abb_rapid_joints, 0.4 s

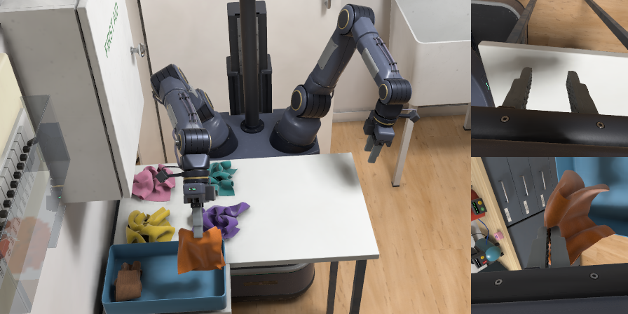R joints -13 41 4 49 -36 51 -66, 739 -166 1071, 71 -1 -70, -70 8 -71, 3. L joints 16 5 3 90 -8 82 -102, 395 334 989, 1 -21 -98, 100 0 1, 42. Torso joints 396. Base. Camera 1709 -53 2169, -75 -1 -66, 3 100 -5
T_ROB_R: MoveAbsJ [-12.5,41.3,3.8,49.0,-35.6,51.4,-66.1], vmax, fine, tool0;
T_ROB_R: g_MoveTo 2.9;
T_ROB_L: MoveAbsJ [15.9,5.1,3.0,90.5,-8.2,82.3,-102.0], vmax, fine, tool0;
T_ROB_L: g_MoveTo 41.8;
Set_torso [395.6];
Set_base [0.0,0.0,0.0];

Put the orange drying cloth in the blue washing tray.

T_ROB_R: MoveAbsJ [-7.9,45.9,4.4,46.6,-36.9,40.1,-71.4], vmax, fine, tool0;
T_ROB_R: g_MoveTo 0.0;
Set_base [0.1,0.1,0.0];
